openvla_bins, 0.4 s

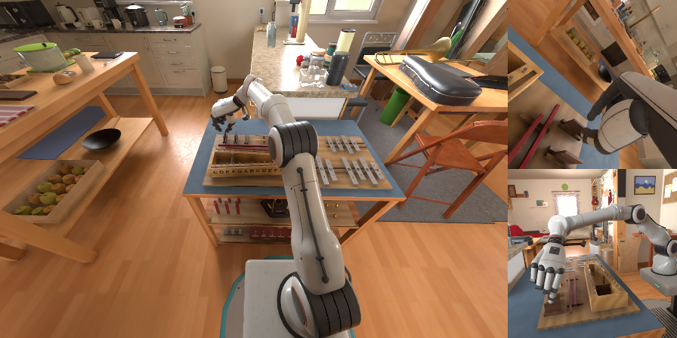R -162 -214 909, -9 45 89, -99 -11 -5, 6, tips 22 47 176, 22 87 178, 8 62 105, -14 57 94, -30 56 84. Base. Head 0 48. Camera 1349, 0 -67 -74

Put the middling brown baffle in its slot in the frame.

128 138 139 128 128 128 12 128 128 128 128 128 128 128 128 128 128 128 128 128 128 128 128 128 128 128 128
